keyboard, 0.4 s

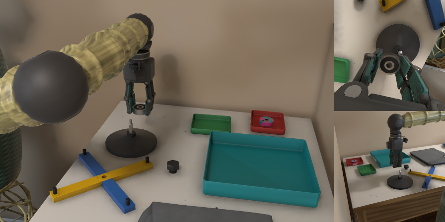R -76 489 1032, 0 100 1, -98 0 22, 42. Base. Camera 614, 0 44 90, 100 -1 0

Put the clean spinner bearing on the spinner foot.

> a25 f8 s11 x13
